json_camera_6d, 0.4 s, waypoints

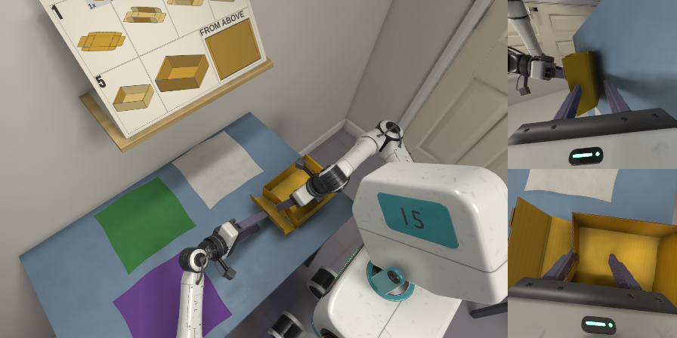R 122 107 1060, -37 32 87, 73 -49 48, 82. L 18 168 976, 68 -27 68, -33 72 61, 56. Base. Camera 969, 2 -54 -84
{"right": {"position": [0.122, 0.107, 1.060], "rotation": [-0.583, -0.811, 0.051, 0.726, -0.491, 0.482], "gripper": 0.082}, "left": {"position": [0.018, 0.168, 0.976], "rotation": [0.653, 0.644, -0.398, -0.332, 0.716, 0.613], "gripper": 0.056}, "base": [0.000, 0.000, 0.000]}

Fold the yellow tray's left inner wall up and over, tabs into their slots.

{"right": {"position": [0.123, 0.110, 1.068], "rotation": [-0.582, -0.811, 0.064, 0.726, -0.483, 0.489], "gripper": 0.083}, "left": {"position": [0.026, 0.159, 0.977], "rotation": [0.654, 0.643, -0.399, -0.320, 0.713, 0.624], "gripper": 0.064}, "base": [0.000, 0.000, 0.000]}
